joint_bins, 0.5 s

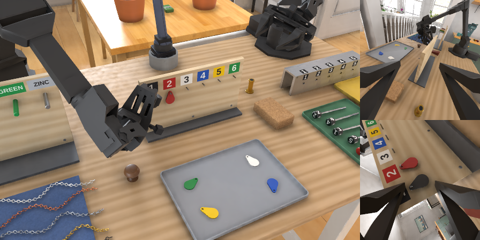R joints 23 36 89 59 104 157, 338 -169 109, -77 58 -27, 0 -42 -91, 50. L joints 30 -16 145 110 43 59, 301 181 185, 30 -91 -28, -92 -35 16, 66. Camera 906 -350 558, -70 32 -64, 41 91 1

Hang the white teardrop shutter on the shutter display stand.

120 128 129 139 111 119 194 128 128 128 128 128 128 255
